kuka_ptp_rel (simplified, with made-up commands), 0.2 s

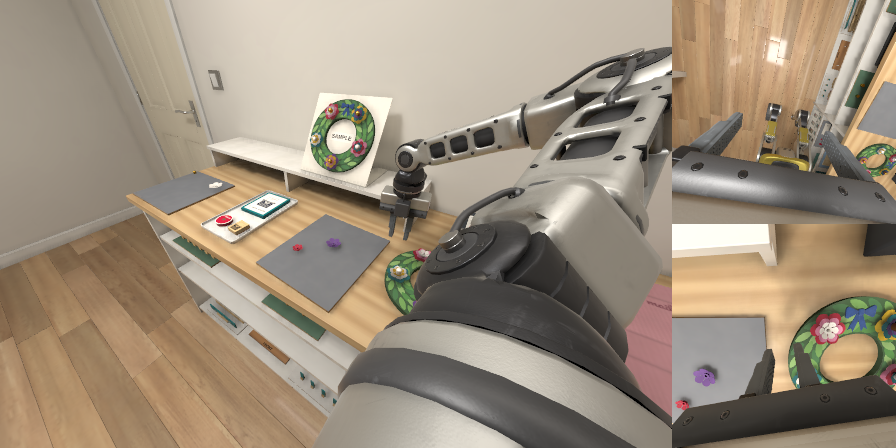R joints 40 118 -67 105 107 -63 67, 223 -571 74, 0 0 -100, -98 -18 0, 27. L joints 150 22 -120 83 -36 97 -130, 390 106 394, 0 0 -100, 0 -100 0, 110. Torso joints 376. Base. Head -56 35. Camera 89 -73 446, 46 -68 -57, -83 -56 0

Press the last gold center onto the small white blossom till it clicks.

R: PTP_REL {A1 -0.35, A2 -3.04, A3 2.79, A4 -1.51, A5 -1.11, A6 -1.95, A7 -1.36}
R: GRIP(24.3)
L: PTP_REL {A1 0.00, A2 0.07, A3 -0.02, A4 0.14, A5 -0.03, A6 -0.09, A7 0.03}
